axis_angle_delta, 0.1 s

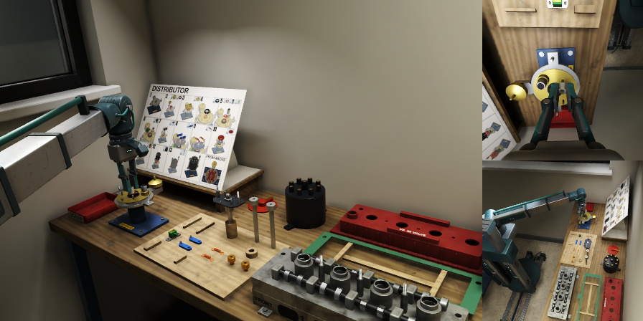R 361 -686 140, 0 0 -100, -1 100 0, 13. Base. Camera -609 -66 587, 62 -71 -34, -77 -63 -8

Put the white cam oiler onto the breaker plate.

position: 0.0 0.0 -0.4; gripper: 0.7
